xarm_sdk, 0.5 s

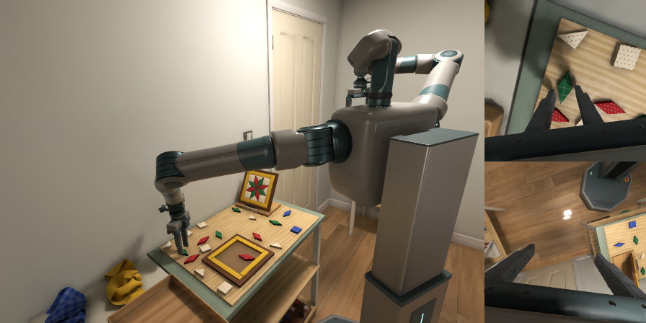R 489 -409 532, 0 0 -100, 0 100 0, 128. L 502 623 40, 0 0 -100, 79 -61 0, 42. Base. Camera -470 687 763, 88 -36 -32, -39 -92 -6
right.set_servo_cartesian([489.1, -408.7, 531.8, -180.0, -0.1, 180.0])
right.set_gripper_position(850)
left.set_servo_cartesian([501.5, 623.5, 40.3, -179.9, 0.0, 52.4])
left.set_gripper_position(277)
base.move(0.0, 0.0, 0.0)

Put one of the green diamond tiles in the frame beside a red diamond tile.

right.set_servo_cartesian([488.9, -408.7, 531.9, -180.0, 0.0, 180.0])
left.set_servo_cartesian([501.4, 623.6, 29.7, -179.9, 0.0, 52.4])
base.move(0.1, 0.1, 0.0)
